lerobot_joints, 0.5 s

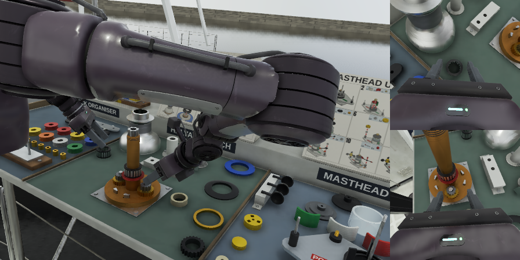R joints 78 67 -107 108 -32 19 -133, 441 -144 78, 9 71 -70, 99 -12 1, 59. L joints 86 57 -118 100 -20 1 -103, 547 163 59, 39 -51 -77, -79 -61 0, 61. Torso joints 806. Base. Camera -148 -561 501, 82 44 -37, 50 -86 8
{"right_j1.pos": 78.0, "right_j2.pos": 67.0, "right_j3.pos": -106.9, "right_j4.pos": 107.9, "right_j5.pos": -31.7, "right_j6.pos": 19.1, "right_j7.pos": -132.8, "right_grip.pos": 54, "left_j1.pos": 86.2, "left_j2.pos": 57.0, "left_j3.pos": -118.3, "left_j4.pos": 100.1, "left_j5.pos": -19.9, "left_j6.pos": 1.1, "left_j7.pos": -102.8, "left_grip.pos": 55, "t1.pos": 805.5, "forward.pos": 0.0, "left.pos": 0.0, "turn_left.pos": 0.0}

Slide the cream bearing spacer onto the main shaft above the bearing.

{"right_j1.pos": 76.6, "right_j2.pos": 66.3, "right_j3.pos": -107.9, "right_j4.pos": 96.1, "right_j5.pos": -32.5, "right_j6.pos": 27.5, "right_j7.pos": -139.5, "right_grip.pos": 54, "left_j1.pos": 86.3, "left_j2.pos": 57.0, "left_j3.pos": -118.3, "left_j4.pos": 100.2, "left_j5.pos": -19.9, "left_j6.pos": 1.0, "left_j7.pos": -102.8, "left_grip.pos": 55, "t1.pos": 805.6, "forward.pos": -0.1, "left.pos": 0.0, "turn_left.pos": 0.0}
